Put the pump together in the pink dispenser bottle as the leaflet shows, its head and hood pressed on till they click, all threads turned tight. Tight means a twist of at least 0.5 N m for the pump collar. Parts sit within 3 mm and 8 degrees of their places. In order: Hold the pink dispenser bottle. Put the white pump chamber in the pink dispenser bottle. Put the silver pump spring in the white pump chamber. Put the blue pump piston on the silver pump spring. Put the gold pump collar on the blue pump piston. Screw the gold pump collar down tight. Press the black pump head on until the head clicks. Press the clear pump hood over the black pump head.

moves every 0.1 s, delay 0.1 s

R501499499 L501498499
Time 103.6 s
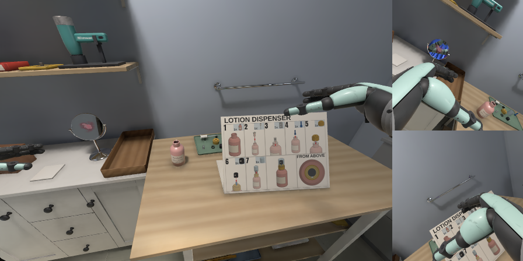C530 R547522313439537571575496566081t513490603i518589604m503590605e610503217 L411546311578529555560485422081t513510603i518411604m503411605e367581219

Lm500501500
Li498500500m500516499
Li496500500m500537488
Li496500500m501548468
Li497500500m502537463
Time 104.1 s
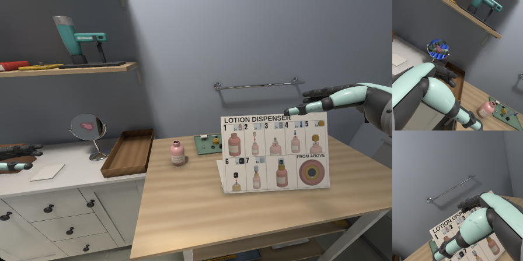C530 R547522313439537571575496566081t513490603i518589604m503590605e610503217 L411546311578529555560485422069t513510603i515411604m504446594e367581219

Lm502518471
Lm501505487
Lm500502494
Lm500500496
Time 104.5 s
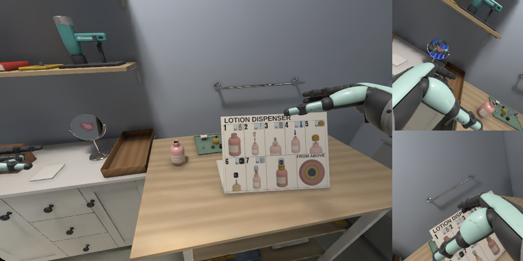C530 R547522313439537571575496566081t513490603i518589604m503590605e610503217 L411546311578529555560485422061t513510603i513411604m505464566e367581219

hold
L505497500500502497500
L513495501500505491500
L521492503499508486500e499502511
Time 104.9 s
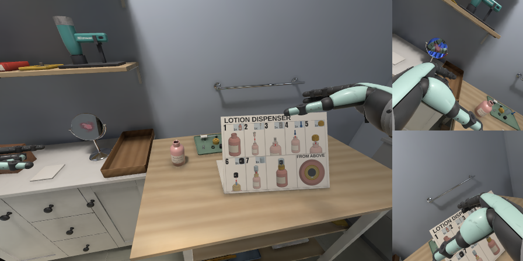C530 R547522313439537571575496566081t513490603i518589604m503590605e610503217 L413545312582524552557481420061t513511603i513411604m505463563e367582221

L528488504498511481500e499500516
L534483503497513475500e500502522
L538478502494516470500e500502526
L541474500491519466500e501501530
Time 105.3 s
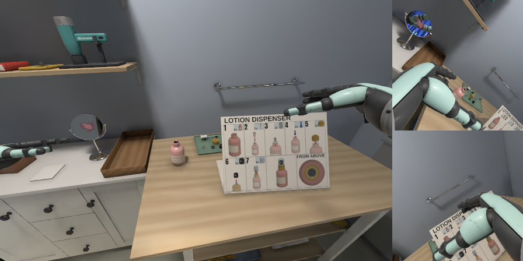C530 R547522313439537571575496566081t513490603i518589604m503590605e610503217 L428538313594494534529460413061t513511603i513411604m505463563e367582230

L543468498487522461500e503499534
L541464497482524458500e504496536
L538460498476526457500e505492539
L534458500469527456500e506489540
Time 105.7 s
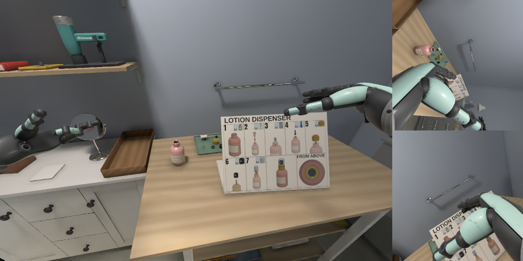C530 R547522313439537571575496566081t513490603i518589604m503590605e610503217 L446521312582444511467438429061t513511603i513411604m505463563e368579245

L531458504463528457500e508485541
L527459510457529458500e509481540
L523463517451528459500e510477537
L521469525446526461500e510473533
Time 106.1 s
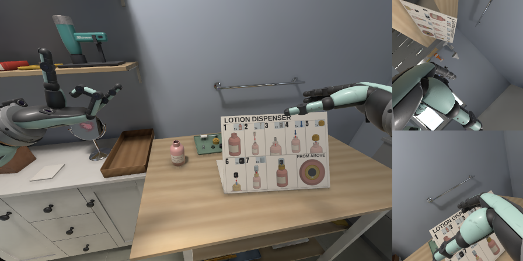C530 R547522313439537571575496566081t513490603i518589604m503590605e610503216 L456503317543416533412453496061t513511603i513411604m505463563e372570262

R500498498 L520477532443524464500e510469529
L518486537440521466500
L514495540438517466500
L510504540437512467500
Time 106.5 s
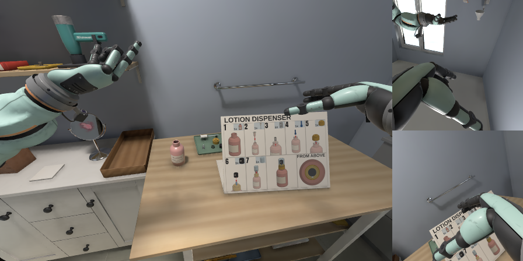C530 R547522313439537571575496566081t513490603i518589604m503590605e610503216 L464498335526455586411524539061t513511603i513411604m505463563e376556272

L504512538437507467500
L496518534439501467500e506464503
Re499499501 L489522528441495467500e505465498
L482524521444489467500e504466494
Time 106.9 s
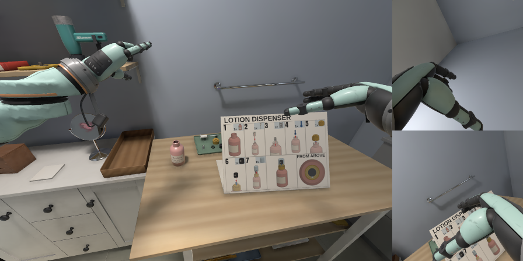C530 R547522313439536571575496566081t513490603i518589604m503590605e610503216 L463509352526531592441580490061t513511603i513411604m505463563e379540274

L476525514448485467500e502471491
L472524506453482467500e501475489
L471523499457479469500e500480489
L471520493460478471500e500482489
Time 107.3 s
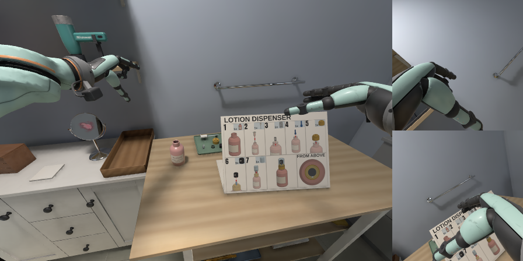C530 R547522313439536571575496566081t513490603i518589604m503590605e610503216 L452522355533574559492564424061t513511603i513411604m505463563e379529269

L472518488465478474500e499487489
L475515486469479477500e499488489
L479513484473481480500e499492491
L482510484477483483500e499494492
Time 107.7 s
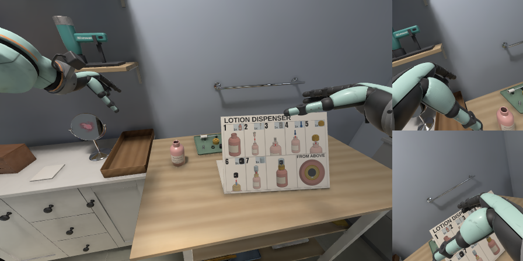C530 R547522313439537571575496566081t513490603i518589604m503590605e610503216 L441530349548581533535517408061t513511603i513411604m505463563e378524263

L485508485480485486500e499495494
L489506486484488489500e500496496
L492504488488491492500e500496496
L495502492491494494500
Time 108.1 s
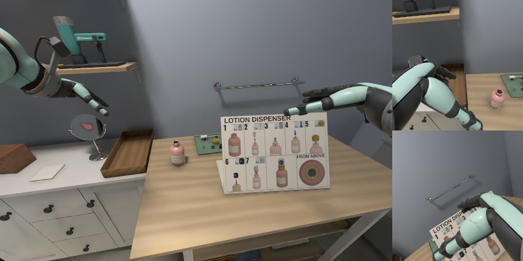C530 R547522313439537571575496566081t513490603i518589604m503590605e610503216 L436533343558578523552487416061t513511603i513411604m505463563e377523260

L498500495495496497500
hold
hold
hold
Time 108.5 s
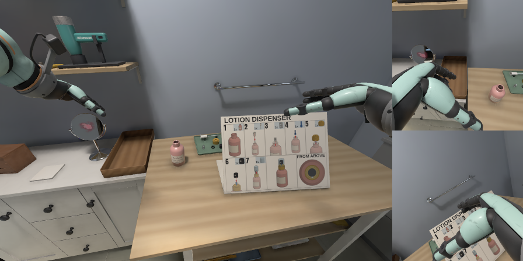C530 R547522313439537571575496566081t513490603i518589604m503590605e610503216 L435534342559578522555481418061t513511603i513411604m505463563e377523259

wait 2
L500497498
hold
L501497498
L501498498
hold
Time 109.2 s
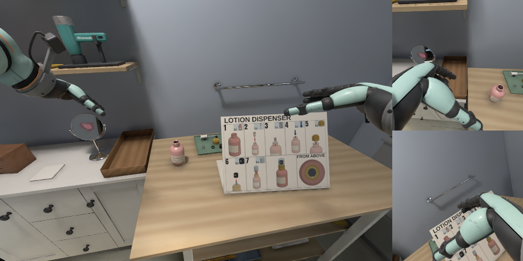C530 R547522313439537571575496566081t513490603i518589604m503590605e610503216 L436533341559578522554481418061t513511603i513411604m505463563e377522259

hold
R501498498
R503495498500501502500
R506492497500502506500
R508488495501504509500
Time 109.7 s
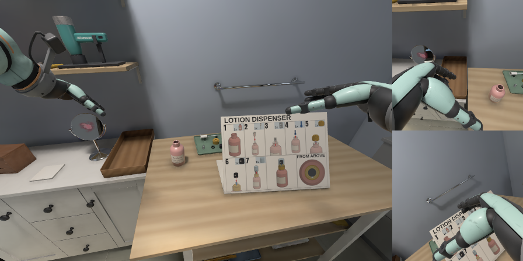C530 R548520312439534571576499565081t513490603i518589604m503590605e611504216 L435533341559578522554481418061t513511603i513411604m505463563e377522259

R511484494501505511500
R513481493500505515500e506506491
R516479492500506519500e507507489
R518477491500507522500e509510490
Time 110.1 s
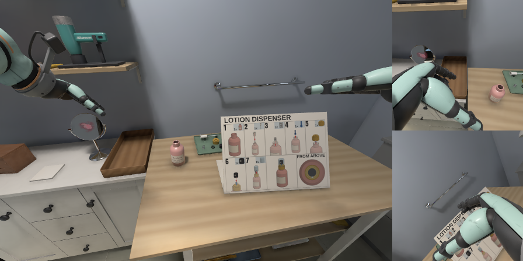C530 R554512310439520577579517559081t513490603i518589604m503590605e614507212 L435533341559578522554481418061t513511603i513411604m505463563e377522259

R520476490500507526500e511513491
R523475490501507530500e512515492
R526475492501507535500e513517494
R528476493500506539500e513519497
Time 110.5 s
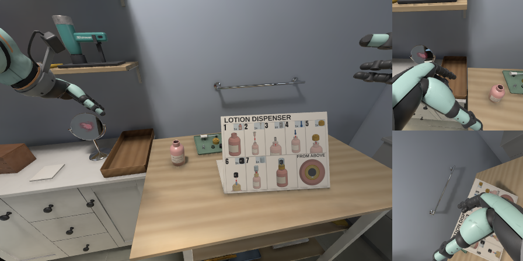C530 R564501306445491583569551551081t513490603i518589604m503590605e620514208 L435533341559578522554481418061t513511603i513411604m505463563e377522259

R528477494499505543500e513520500
R526479496498504546500e512520504
R523483498496503549500e512521509
R519486500494500551500e511522515
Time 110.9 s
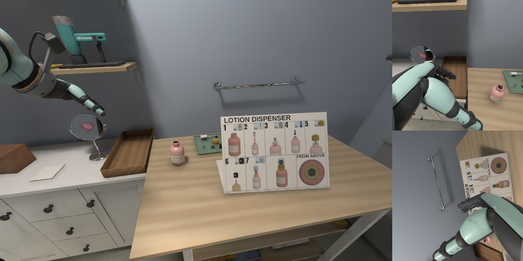C530 R576492305467462586521586546081t513490603i518589604m503590605e626524210 L435533342559578522554481418061t513511603i513411604m505463563e377522259

R512488503492498552500e509519520
R502490505489495552500e506516526
R492491506486492551500e503513532
R480491507482489549500e499508537
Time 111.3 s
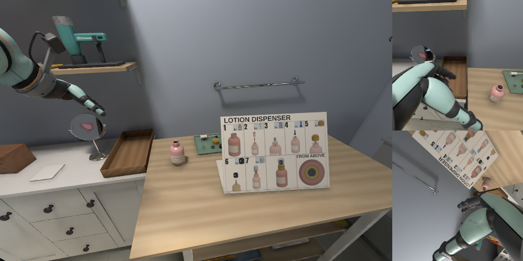C530 R578488308494461592448580530081t513490603i518589604m503590605e629532221 L435533342559578522554481418061t513511603i513411604m505463563e377522259

R464493508477485547500e494502542
R436507510467476541500e487500555
R410535509460463527500e480503563
R404560502465453513500e479515560
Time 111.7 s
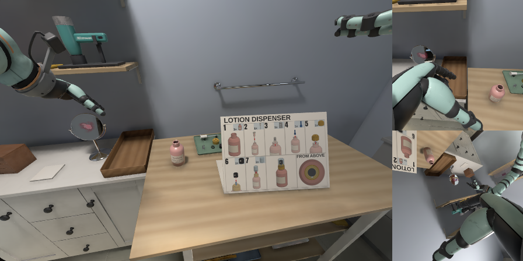C530 R551495313472501596411536473081t513489603i518589604m503590605e624532244 L435533341559578522555482418061t513511603i513411604m505463563e377522260

R416568490476449509500e480531552
R433559477482450515500e481539543
R447542466482453522500e480542537
R459521458480457528500e478540532
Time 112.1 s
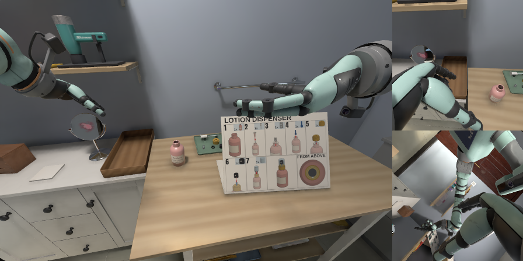C530 R517520303413513548451500413081t513489603i518589604m503590605e615546262 L435533341559578522554481418061t513511603i513411604m505463563e377522259

R472500455476460531500e477535527
R485482457472461532500e474528525
R497468465469462532500e473521523
R507460479466464532500e472516522
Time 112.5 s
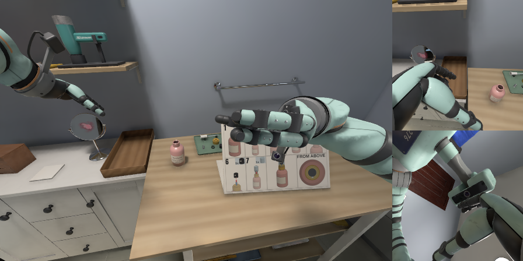C530 R509513284403476493517453413081t513489603i518589604m503590605e605557274 L435533341559578522554481418061t513511603i513411604m505463563e377522259

R513459497462467532500e471513520
R515464515459472530500e470511518
R511473532457477527500e471509516
R504485545454481524500e470509515
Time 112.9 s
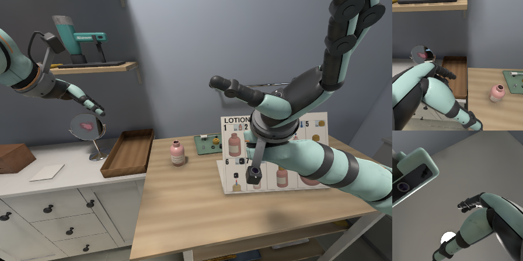C530 R514497289430430484571437469081t513489603i518589604m503590605e593560282 L435533341559578522554481418061t513511603i513411604m505463563e377522259

R495499553453486520500e470508513
R486514557452489515500e471507511
R479528555452492509500e473506509
R472540549452494504500e475506507
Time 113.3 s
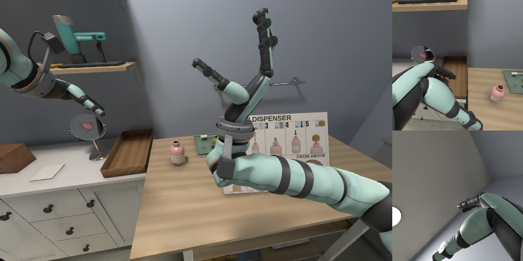C530 R509502315448419527585454525081t513489603i518589604m503590605e581562287 L435533341559578522554481418061t513511603i513411604m505463563e377522259

R468550541453496499500e475505506
R465557531456496495500e477503505
R465561521459497492500e479502504
R468561512462497490500e480502503
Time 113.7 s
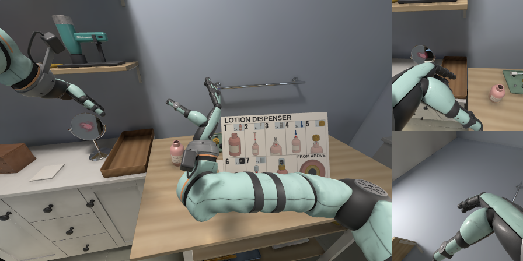C530 R492527331442453566581477554081t513489603i518589604m503590605e570564289 L436533341559578522554481418061t513511603i513411604m505463563e377522259

R471560503465497488500e482501502
R475557496469497487500e484501502
R479552490472497487500e485501501
R483546487476498488500e487501500
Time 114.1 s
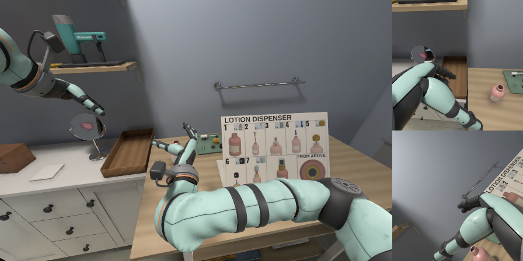C530 R480554331434498575575492566081t513489603i518589604m503590605e562564290 L436533341559578522554481418061t513511603i513411604m505463563e377522259

R487538486480498489500e489501500
R490532486483498490500e491502500
R494525488487498492500e493502500
R496517490491498494500e496501500
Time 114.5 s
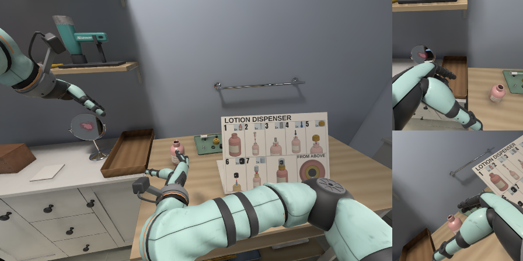C530 R475571326434526570572498569081t513489603i518589604m503590605e558564291 L436533341559578522554481418061t513511603i513411604m505463563e377522259

R498510493494499496500
R500503496
hold
hold
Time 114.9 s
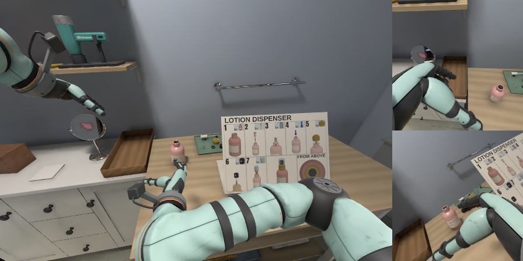C530 R474574324434532568572500570081t513489603i518589604m503590605e557564291 L436533341559578522554481418061t513511603i513411604m505463563e377522259

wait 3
R501497498
R502497497
hold
hold
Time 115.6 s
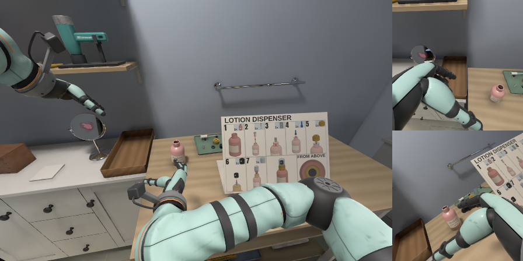C530 R475574324434532568572500570081t513489603i518589604m503590605e557563291 L436533341559578522554481418061t513511603i513411604m505463563e377522259

hold
R500500499499500500500e500515499 L501501499e500504504
R500508500e498549495 L501508500499500500500e500517510
R501515500e494576491 L501515501e499529514
R501516500e488582486 L501516501e499533514
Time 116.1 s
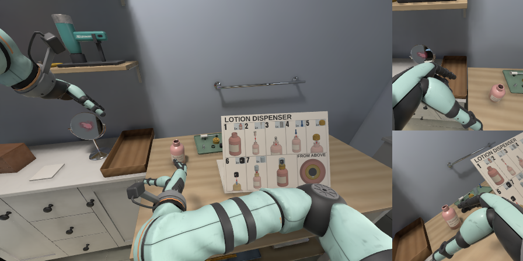C531 R474574323434534567572501570081t513489603i518589604m503590605e556579288 L435534340559578521555481418061t513511603i513411604m505463563e377527261

R501508499e482573480 L501508499e499526511
R501499497e481553476 L501498495501500500500e500514507
Re489526483
R501496496
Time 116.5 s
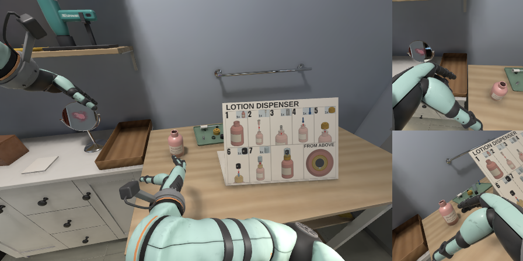C533 R474571318434534567571501570081t513489603i518589604m503590605e548594275 L435530335559578521555481418061t513511603i513411604m505463563e376527258

hold
hold
L501499501 B501501498
B507504487
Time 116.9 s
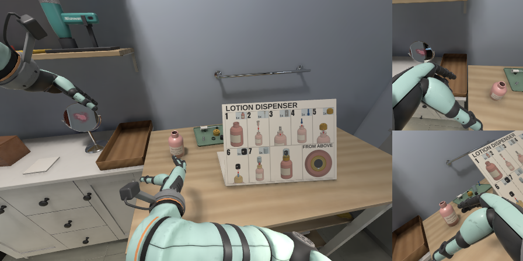C532 R474571319434533568572500570081t513489603i518589604m503590605e548595276 L435531336559578521555481418061t513511603i513411604m505463563e376527260

B515509470
B524514455
R500501503500500500500 B530518444
B533519439
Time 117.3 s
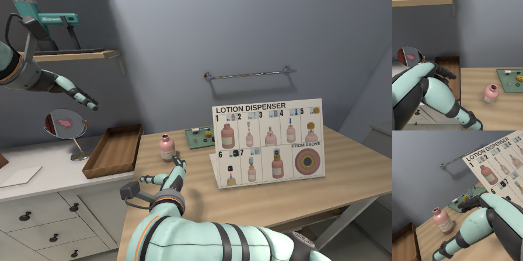C532 R474571319434533568572500570081t513489603i518589604m503590605e549595278 L435531337559578521555481418061t513511603i513411604m505463563e376528266

B531518440
B527515449
B520511462
B511506479
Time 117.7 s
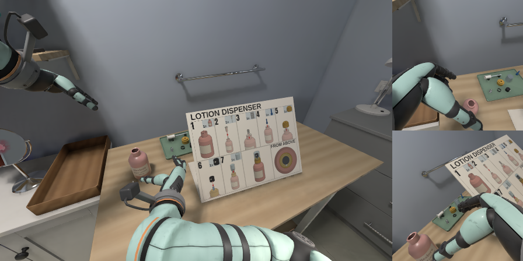C533 R474571318434533568572500570081t513489603i518589604m503590605e549595275 L435531336559578521555481418061t513511603i513411604m505463563e377527260

R501497496
hold
hold
hold
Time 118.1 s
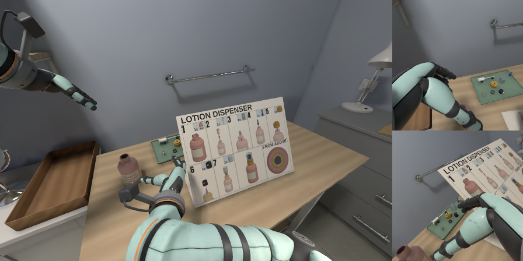C532 R474571318434533568572500570081t513489603i518589604m503590605e548595276 L435530336559578522555481418061t513511603i513411604m505463563e376527260

hold
hold
hold
hold
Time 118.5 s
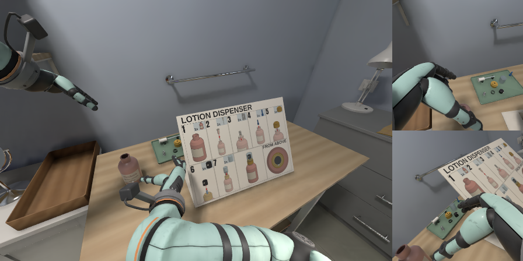C532 R474571318434533568572500570081t513489603i518589604m503590605e548595275 L435531336559578521555481418061t513511603i513411604m505463563e376527259

hold
hold
R499499500
R493502504502498499500e501497502
